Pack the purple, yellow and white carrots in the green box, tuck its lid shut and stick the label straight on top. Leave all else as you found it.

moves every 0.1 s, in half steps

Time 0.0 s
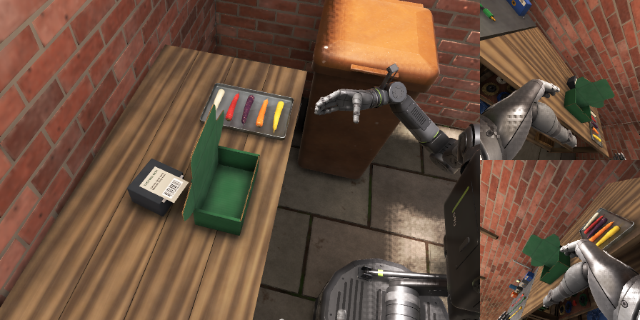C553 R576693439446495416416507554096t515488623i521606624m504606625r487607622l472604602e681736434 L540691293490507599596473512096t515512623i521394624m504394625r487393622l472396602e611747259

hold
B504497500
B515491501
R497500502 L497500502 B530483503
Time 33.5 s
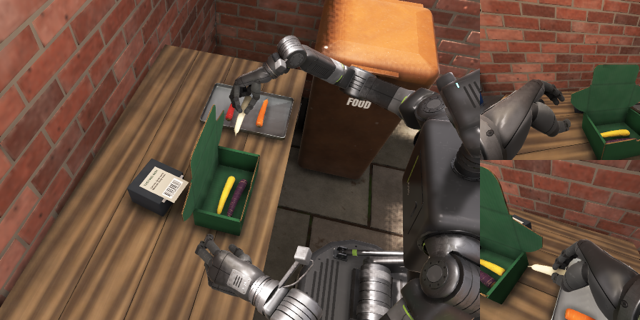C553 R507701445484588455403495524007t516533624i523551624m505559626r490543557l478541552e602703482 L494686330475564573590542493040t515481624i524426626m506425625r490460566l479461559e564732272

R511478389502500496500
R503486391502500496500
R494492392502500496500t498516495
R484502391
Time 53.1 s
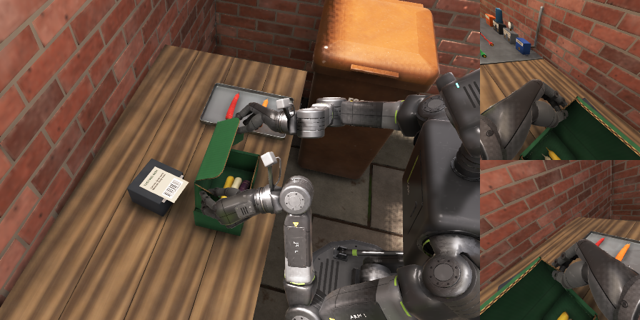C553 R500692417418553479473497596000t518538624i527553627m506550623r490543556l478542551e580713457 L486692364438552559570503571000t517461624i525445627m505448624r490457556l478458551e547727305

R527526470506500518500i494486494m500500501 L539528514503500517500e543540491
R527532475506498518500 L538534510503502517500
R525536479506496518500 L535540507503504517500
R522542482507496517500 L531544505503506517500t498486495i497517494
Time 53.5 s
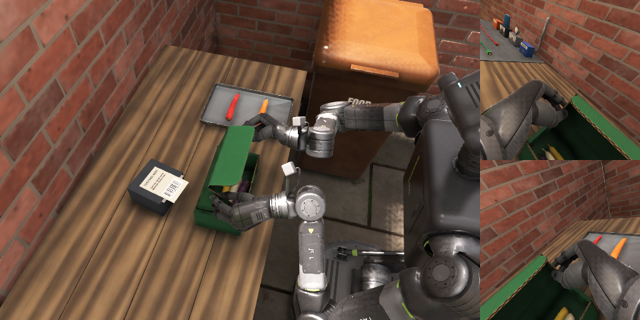C553 R506696415411541483477491597000t518538624i527555627m506551624r490543556l478542551e586719458 L493696364430541558567510573001t518460624i524442627m506446625r490457556l478458551e556735301

R521544485506494515500 L525546504502506515500
R518546487505494513500t498517494i493483494 L523548503504506514500
R514546489504496511500e538520513 L516548504503506512500
R512544493506496510500e533514513 L515548505502506511500
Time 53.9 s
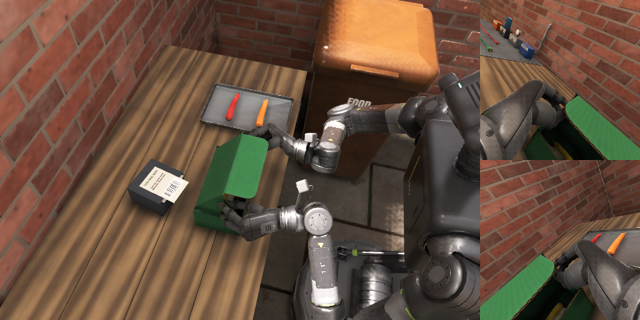C553 R510703413406531483478485596001t516539624i524556627m506552625r490543556l478542551e594724460 L497703362426531560566516573001t517461625i527442627m506447624r490457556l478458551e566741292

R509538495505496509500e528512512 L509540504501504509500m500504498
R504530495503496505500 L508530505499504505500
R501522497 L503522505498504501500
Lt499485494i494517493m500502499
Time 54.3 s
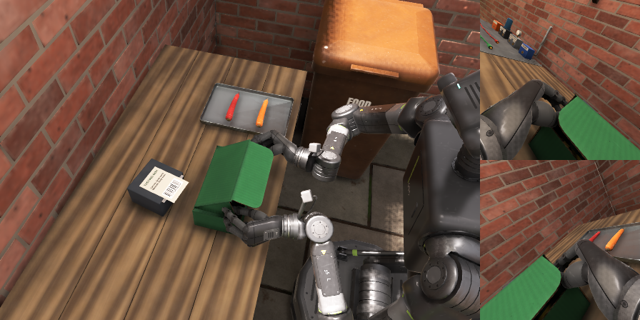C553 R512708413405526483478482596001t515538625i522555627m506552625r490543556l478542551e598726462 L499708362425525561565519573001t516461625i527443627m506447624r490457556l478458551e571743288

hold
hold
hold
R498504497t499513495i499487495m500499499 Lt500488496i497513496m500501500
R499504498t500504499i500496499m500499500 L500504504t500496499i499504499
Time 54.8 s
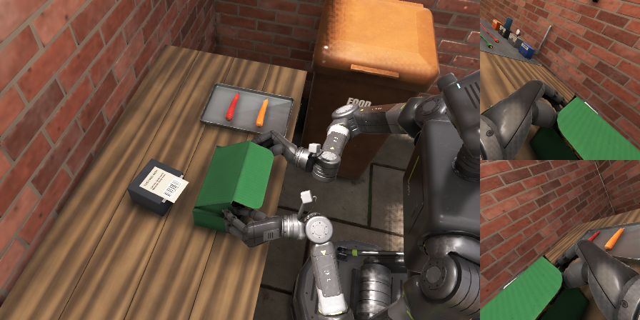C553 R512709413405526483478482596001t516537625i524555627m506551624r490543556l478542551e599726462 L499709362425526561566518573002t516462625i525443627m506447624r490457556l478458551e571743288

Rt500499500i499501500m500501500 Lt500501500i500499500m500499500
R502502499i499501500m500502500 L501504502t500501500m500499500
R503498501502494496500t499498500i499502500m500503500 L502500499496506498500t500502500i500499500m500498500
R508496505501490495500i500504500m500503500 L503496494496510498500t500502500i499499500m500497500e491486473
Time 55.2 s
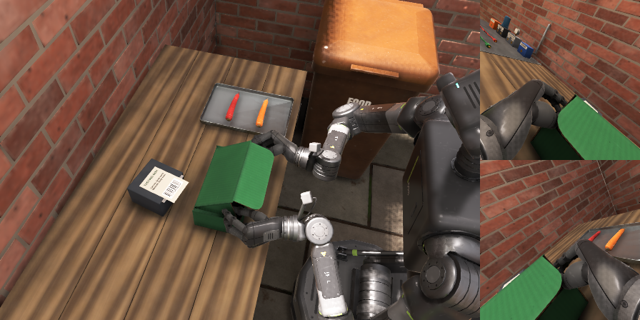C553 R512709414406528481475481595005t516534625i522556627m506554624r490543556l478542551e599726463 L499709362427528562568519571006t517464625i525440627m506446624r490457556l478458551e572742287

R513490511504484491500t500495499i499507499m500506500r500499502l500499501 L505490485492516495500t499506500i500494499m500494500r500501501l500501501
R519486517505478488500t499491499i500510498m500510501r500497503 L507486477490522492500t499512499i499489498m500488500r500501502
R520480523506470483500i500510499r500498506l500499504 L509480472487528489500t498517498i499485499m500484501r500502506l501502505
R516478528505468481500t499497499i501506499r500499504l501497505e541428578 L508474470485530490500t498520497i499485499m500482501r500501504l501501504
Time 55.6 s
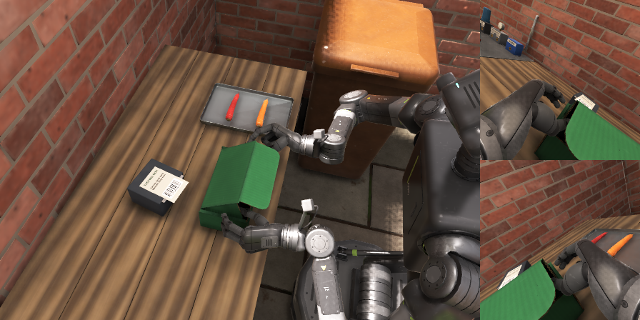C553 R516707416414538466457482589029t515520625i522565626m506563625r490540560l478540553e605720472 L501707358440536571579519558039t516484624i524428626m506431625r490459560l478460554e568737276

R506474534503466477500t499502498i501501500r500500503l501499506 L502464468481532491500t498515497i500491499r500502507
R493474539502468476500t499507498r500500502 L494458471477530493500l501501503
R483474545503468473500t497513498i501499500r500500502l500501503 L486450473476530495500t496496499i500499500r500501504e456412429
R475474540500466472500t498511499r500500502l500500502 L484448481475532496500t498491501l500501503
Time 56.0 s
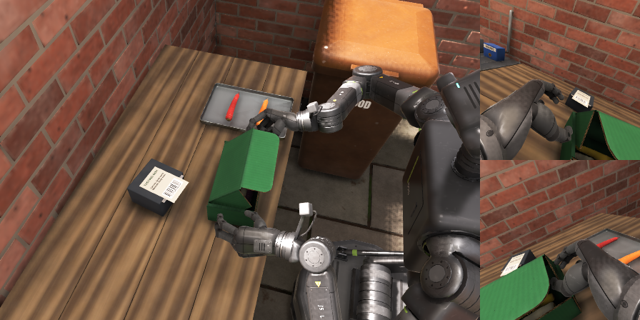C553 R514703422431552449436490576025t515524623i523565626m506564625r490540563l478540558e612703485 L500699354457550575590522537057t514493622i524422625m506422625r490460565l479461558e561723262

R463476536498468473500t499507500r500500502 L482444485475532496500t500491502
R449478532498468473500t500505500r500500502 L481444488476530498500t501492502r500500501
R434482525497470472500t500504500r500500502 L484444496475526501500l500499501
R422484518494472471500t501502500i500497499m500498499 L487444505473522505500
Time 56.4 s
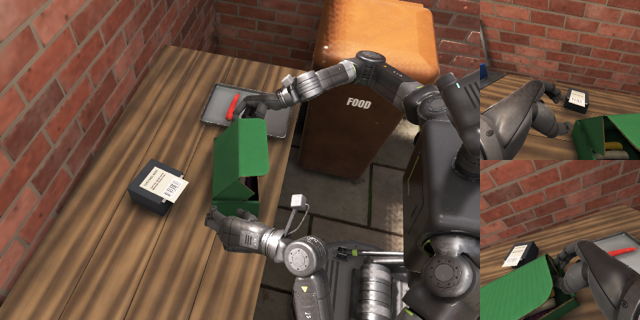C553 R504700428455562436421506561020t515529624i524565626m506564625r490540566l478539559e609692488 L497689352472564572595526514048t515485624i524422625m506422625r490460566l478461559e553707254

R413488510494472471500t501505499i500495499m500496499r500500498l501500498 L492442521470516508500
R411494503494472471500r500500497e405472461 L495442531469512514500
R416498487493472472500t501505499i500496499m500496499l501501497e401474450 L497442539468510517500
R423504469493474472500t500503499r500500497 L499444542469508518500
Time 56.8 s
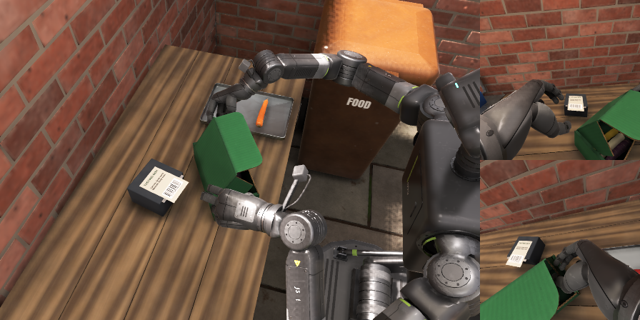C553 R487700427482565426414526544013t515532623i524561625m506559624r490540563l479540557e591686481 L495678358471576559593537499048t515484624i524422625m506422625r490460566l478461560e541697262

R434514439492476475500t500501500m500499500r500500497l500500498 L500448547469506518500
R442524421491476477500t500499500i500499500l500500498 L504452551468504521500
R450528416492480479500m500501501r499501499 L510462557468500521500
R459524422493484481500t500499501i500500501m500501501l500501500 L515474565471496522500e461450583
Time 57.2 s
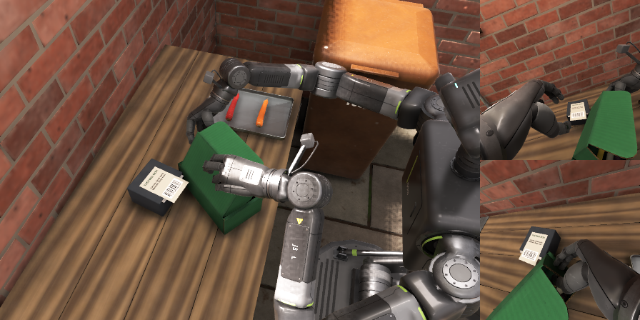C553 R477704413503562421413540529015t515530623i524560625m506560624r490540560l479540555e571684464 L495670367462582544588547488048t515484624i524422625m506422625r490460566l478461560e531687277

R472516440495488487500t500500501r500501501l500500501 L522482573472492523500
R482518450495490491500r500500502l500499502 L524488576472490523500
R491516468t501510499m500498500r500500501 L521498571475490521500
Rt501509499 L519502568479492519500
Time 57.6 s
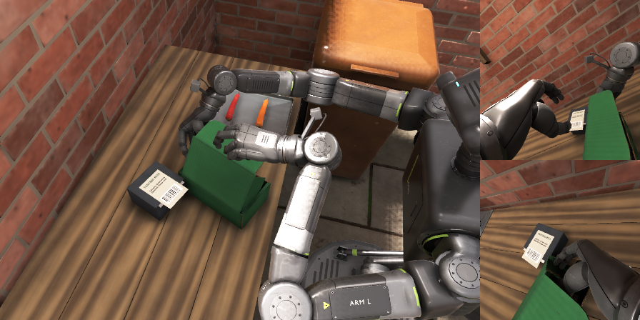C553 R472706405511559420414547522021t515525625i524561626m506562626r490541562l478539556e564683454 L499668383446581523580558483048t515484624i524422625m506422625r490460566l478461560e525678297

Rt501505499m500498499 L517506557483494515500
Rr500500501 L517508548489496509500e498482555
Ri500500499 L510512529494498506500
Rt500502500l501500501 L504510514
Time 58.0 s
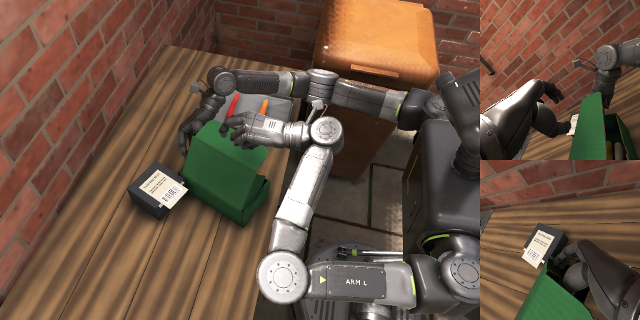C553 R472706405511559420414546522020t515527624i524561626m506563625r490541563l478539557e564683454 L501670392440579515576562480048t515484624i524422625m506422625r490460566l478461560e524674309

Rm500498500r500500501 L502504503
hold
Rt501504499i499498500m500497499
Rr500500499l500500499
Rt500503499i500499500m500497499
R503500498499500503500t500500501m500499500r500500499l500500499 L502500499
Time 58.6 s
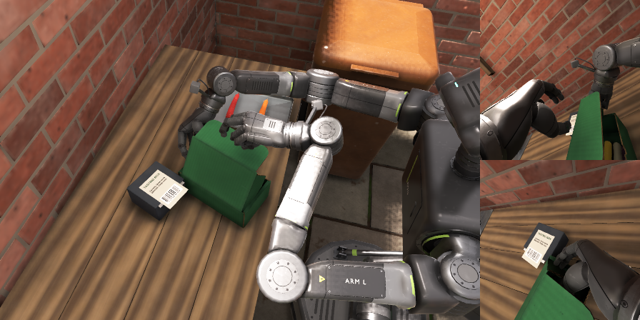C553 R472706405511559420414547522020t515527624i523561625m506563625r490541563l479539557e564683454 L501671393440579515576562480048t515484624i524422625m506422625r490460566l478461560e524675310

R504498500497500506500t500498501i501501500m500501501r500500501l500500501 L503502498
R506496503495500515500t500497501i500502500m500502501r500500501 L505506497
R509492507493500523500t500498500i500502500m500502500 L506510499
R510490513491500528500 L509514499
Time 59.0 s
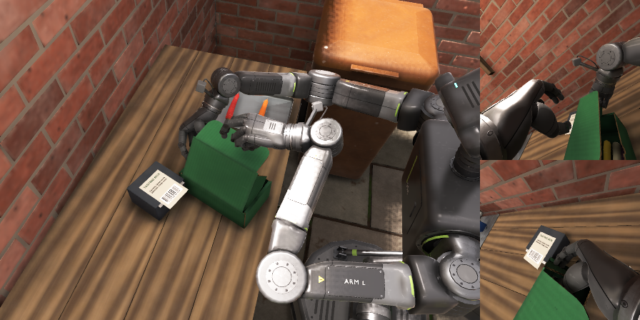C553 R472706405507558419411541521023t515525625i524563625m506564626r490540563l478539558e567687458 L502672392440579515576562480048t515484624i524422625m506422625r490460566l478461560e525676310

R509486516490500534500t500501500i500501500 L510514501
R509488516488502535500i500502500m500502500r500500501l500500501 L509514499
R508488514489502537500t500502500i500502500r500500502e538538529 L507514500
R508488514489500537500i500502500 L507514500
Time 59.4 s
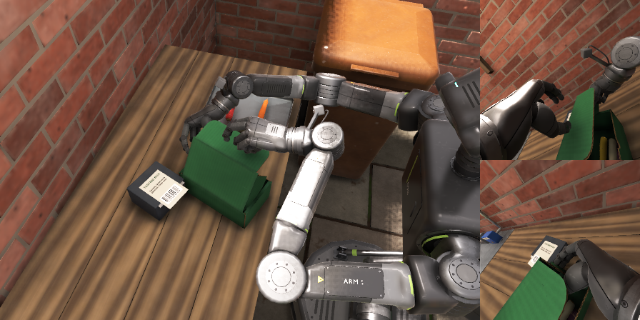C553 R473703408492551415403517520025t515526625i524565625m506566625r490540564l478539558e575695465 L503675393440579515576562480048t515484624i524422625m506422625r490460566l478461560e525678310

R510486513488500535500l501500501 L507512500
R510488513489500532500r500500501 L506508499
R506490510490500527500 L503502498
R504494507493500520500
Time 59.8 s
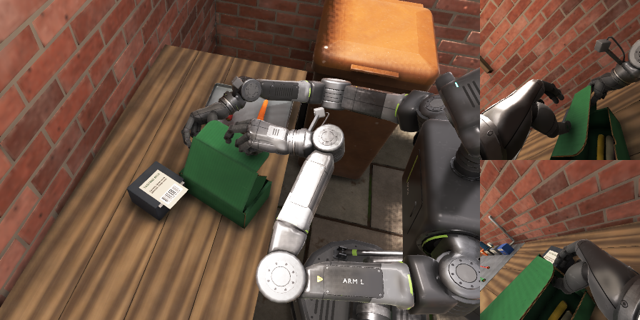C553 R474700411481542411402496519025t515526625i524566625m506567625r490540566l479539559e581702467 L504678393440579515576562480047t515484624i524422625m506422625r490460566l478461560e525679310

R504494502496500514500
hold
hold
Lt500501500
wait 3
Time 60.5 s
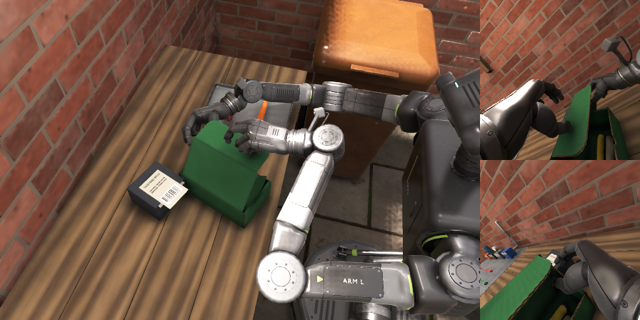C553 R475700412479539410402491519025t515526625i524566625m506567625r490540566l479539559e583705467 L504678393440579515576562480047t515484624i524422625m506422625r490460566l478461560e525679310

hold
R501498495
hold
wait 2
Rt500504500i500498500m500497500 Lt500501500
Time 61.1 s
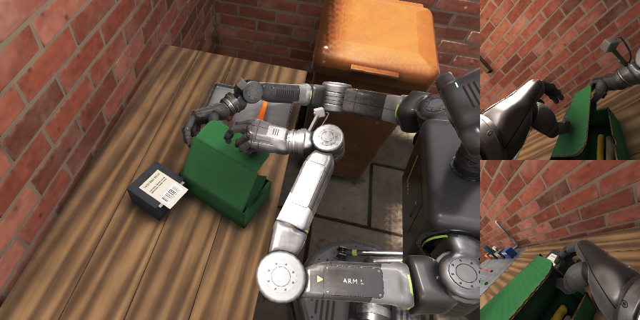C553 R474700412479539410402491519025t515526625i524566625m506567625r490540566l479539559e583705467 L504678393440579515576562480047t515484624i524422625m506422625r490460566l478461560e525679310

R502496496t500506500i500496500m500495500
R504496495t500506500i500496500m500495500
R504496495500498500500t500506500i500496500m500495500
Rt500505500i500495500m500495500 L503502498
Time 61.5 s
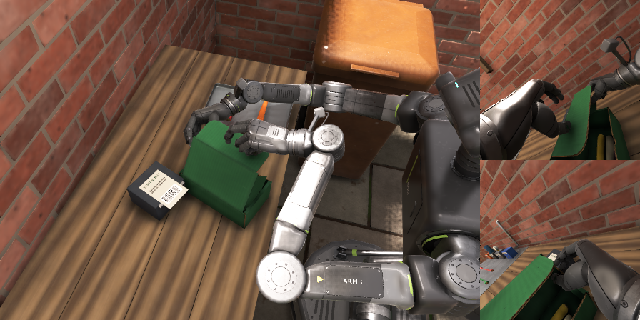C553 R475700411480539410402491518013t515533625i524561625m506561625r490540566l479539559e583705467 L504678393440579515576562480047t515484624i524422625m506422625r490460566l478461560e525679310

Rt500505500m500495500 L503504498
Rt500505500i500495500m500495500 L501508497t500502500
Rt500505500i500495500m500494500 L501510497
Rt500506500i500495500m500494500 L501512497
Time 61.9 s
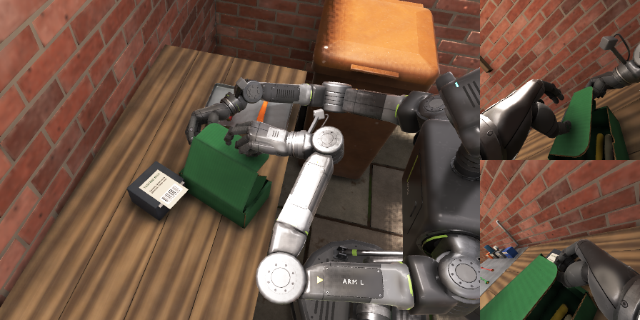C553 R475700411480539410402491518003t515538625i525557626m506554626r490540566l479539559e583705467 L504679393440579515576562480047t515484624i524422625m506422625r490460566l478461560e525680310

Rt500504498i499498499m500499499
R506498499500504500500t501510496i498496498m500498498r500500498l500500499 L501504497502500499500
R508498502500508500500t502517493i498493497m499495496r500500497l500500497 L501502495
R513498511500514500500t502517493i498491496m499493496 L502500492503500498500
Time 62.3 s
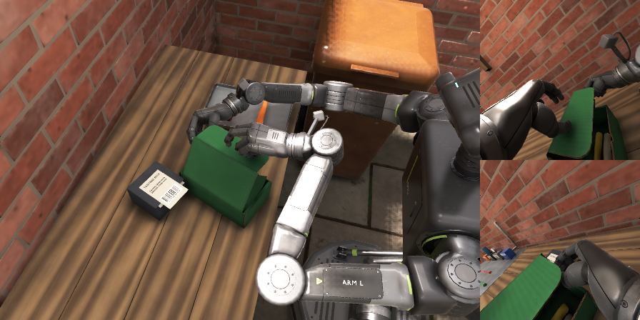C553 R476700412476539411403491522000t515540624i524557625m506554625r490540564l479539558e584705468 L504680393441579516576562481047t516483624i524422625m506422625r490460566l478461560e525681310

R520498518500520500500r500500497 L501500490506500499500t499503501
R528498520500526500500r500500497l501501498 L500500488508500498500
R533498520500530500500i498491497l501501498 L499500487508500498500t498504501
R535496519500532500500t501515494r500500497l501501498 L498500485508500498500t497503500
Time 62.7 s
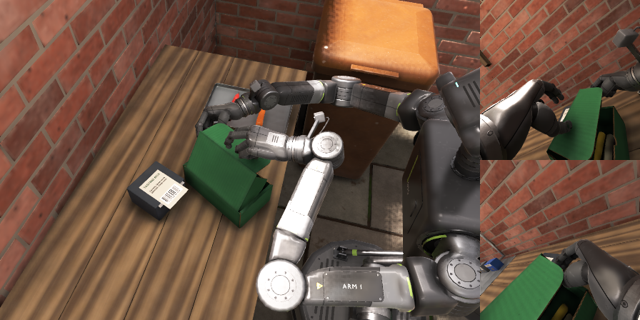C553 R480700416460539417409491540000t515541624i524556625m506553625r490540561l479540555e591705474 L505680391442579521578561484048t517484625i524422625m506422625r490460566l478461560e525683308

R535496519500532500500l500500498 L498500485509500499500
R535496516500532500500r500501497l500500498 L496500486509500499500t496503500
R534496515500530500500e529534494 L496500486509500499500t496503500e500504481
R536496514500530500500r500501498l500501498e524534490 L496500486508500498500
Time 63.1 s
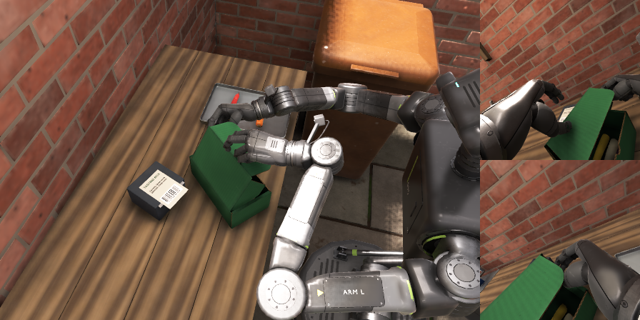C553 R487700420443539428420492559000t515540624i523556625m506553624r490541558l479540553e599712474 L504680389443578526578561488048t516485625i524422625m506422625r490460566l478461560e525684304

R538496513503532501500e522536487 L496502486508500498500
R538496510503532501500t501516494r499501498e517538481 L495502484508500498500t496502499
R538496505500532500500e513534478 L495502484509500499500
R538496505500532500500 L495502487509500499500
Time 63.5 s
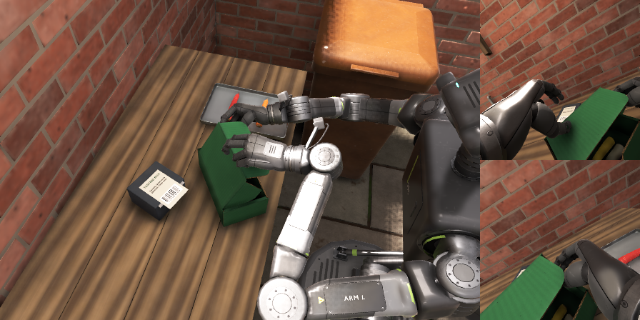C553 R494700423428539443435492576000t515540624i523556625m506553624r490542556l479541551e603720471 L503680387444577530579560491047t515484624i524422625m506422625r490460566l478461560e526686301

R539496503500532500500 L493500488508498498500
R539498500501532502500 L493500488508498498500
R540496497501530502500 L493502488508500498500
R539496495502530499500 L493502488509500499500
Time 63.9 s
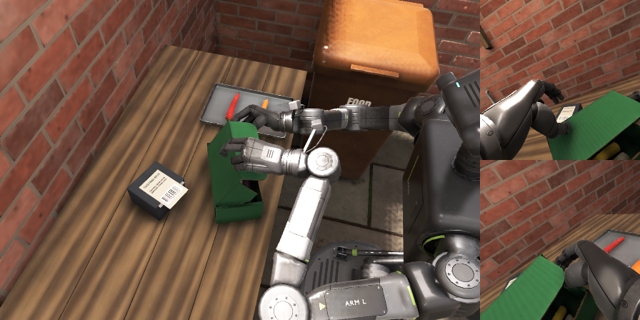C553 R501700424418539459452491587000t515540624i523556625m506553624r490542556l478541551e603726465 L502680386446577534580559494048t515485624i524422625m506422625r490460566l478461560e527688298

R540496493502532499500m500495498r500501500l500501499e485522467 L493502488509500499500
R539498491500532500500e480520463 L492502491509500499500t497502501
R539498491500532500500 L492502491508500498500
R536496490500528500500 L492502491508500498500
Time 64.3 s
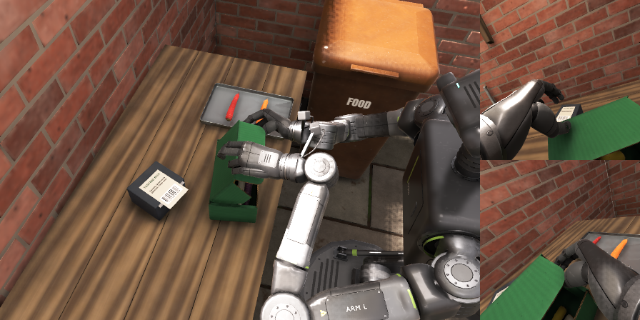C553 R509700423410539480475491596000t515540624i523555625m506553625r490543556l478542551e600731457 L501680384447575539582558498047t515484625i524422625m506422625r490460566l478461560e527690295

R531496489500524500500 L493502492506500499500
R521496492500518500500 L494504494504500500500t497502500
R513496495500512500500
R508498498
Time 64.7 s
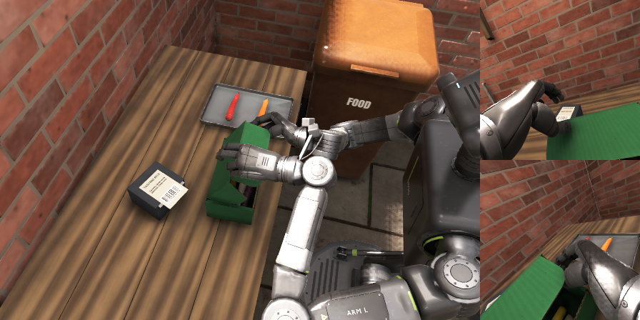C553 R513700422408539491487491599000t515540624i523555625m506553625r490543556l478542551e597733451 L500680383448575542582557500047t515484625i524422625m506422625r490460566l478461560e528691293

hold
hold
L499502498t498502500
Rt501512496i499494498m500497499
R503496501t500504499i500498500m500499500 L499496498
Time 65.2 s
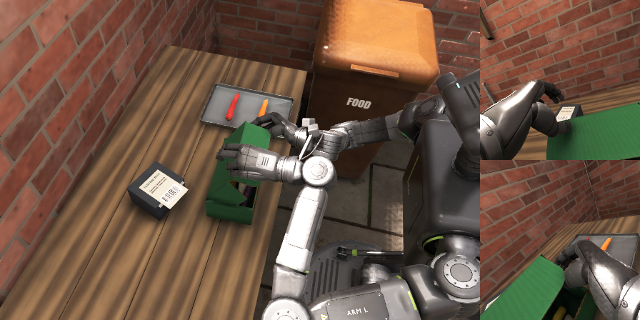C553 R513700422408539491486491599000t515540624i523556625m506553625r490543556l478542551e597733450 L500680383448575542582557500047t515484625i524422625m506422625r490460566l478461560e528691293

R504494500t500499500i500501500m500501500 L502490499
Rt500499500i500501500m500501500 L502480499
R505494497t500499500i500502500m500502500 L504474500501500502500
R508492498500498500500t500498500i500503500m500503500 L506474499t500500499
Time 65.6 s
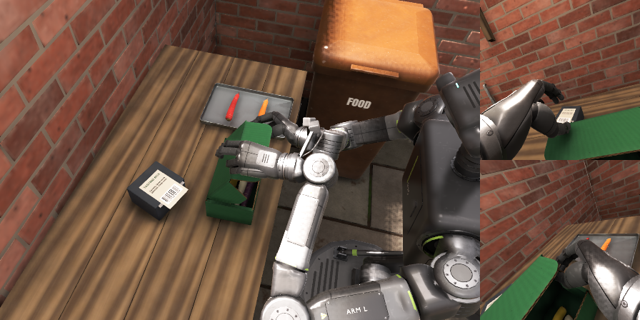C553 R513699422408539491487491599003t514537625i524557626m506554625r490543556l478542551e596733450 L500678383448575541582557500049t513486625i524422625m506422625r490460566l478461560e527690294

R512490497502496499500t500494500i500506500m500507500r500499501l500499501 L506478499t502499500
R519484496502492499500t500490500i500510500m500512500r500498504l501497503
R524478497502488499500t501491500i500508500r500499504l501498505e505490520 L502494499
R528474504500486500500r500499507l500499503e511488531
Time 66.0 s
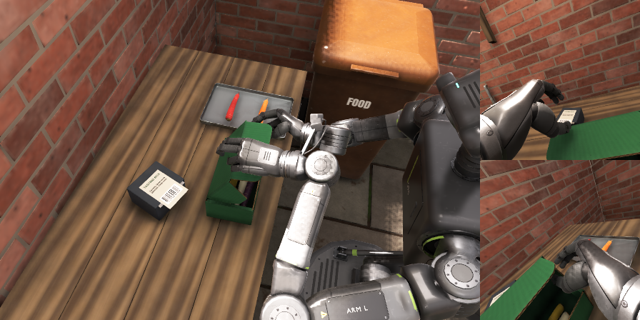C553 R517696422409540485480490598023t515528625i524567625m506566625r490541560l479540554e597732452 L501675383447574542582558500048t515485625i524422625m506422625r490460566l478461560e527688295

R528474516502484499500i500501500l500500505
R523482531502478496500r500499505
R516488544504474495500r500500502l501499504
R507494552505470492500r500500502l500500502
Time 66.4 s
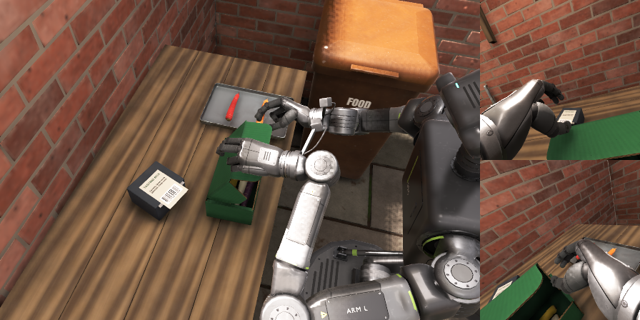C553 R521693428414543472465489593025t515527625i524567625m506567625r490540565l479539559e605729463 L501675383447574542582558500048t515485625i524422625m506422625r490460566l478461560e527688295

R498498552504466491500e578450584 L503498501
R490504546502462487500l500500501 L504498502
R486508536503462485500 L506498506496498500500
R481510530503462485500 L509498511492498502500e495484519
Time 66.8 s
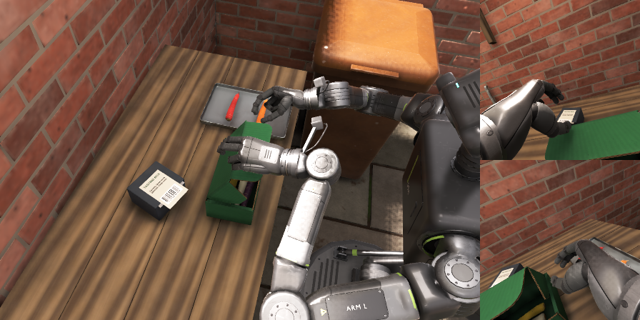C553 R519694436426550455444491582025t515527625i524567625m506567625r490540566l478539560e619718478 L501675384447575541582558500048t515485625i524422625m506422625r490460566l478461560e527688296

R479508527503462485500 L512496516489498504500
R471508522500464484500 L517496520488498507500
R464508517500466481500 L519498524487496505500
R450506509498468478500 L518496527487496505500
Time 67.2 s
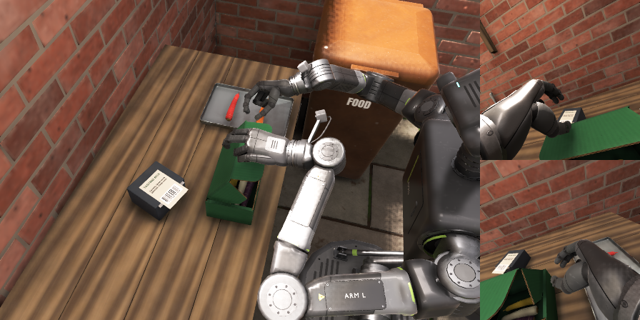C553 R513697441449559437422500563025t515527625i524567625m506567625r490540566l478539560e621709484 L504675389443576532579561496048t515485625i524422625m506422625r490460566l478461560e526684302

R437504500497470476500 L520496526485498506500
R425502491497472472500 L519496524483498507500
R418500483497472472500 L519496524485496506500
R419500473497474472500 L520496526485496506500e501472546
